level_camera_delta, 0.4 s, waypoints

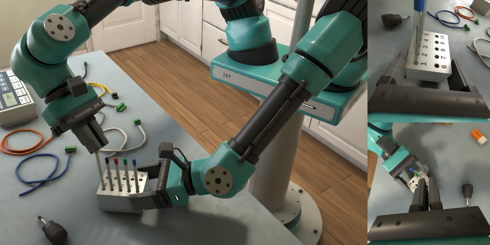R -165 429 525, 54 72 -43, -62 1 -78, 6. L -93 563 543, -95 31 9, 10 0 100, 75. Camera 606, 0 59 81, 100 0 0

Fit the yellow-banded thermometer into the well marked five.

R500510500500500500494 L500500500500500500490
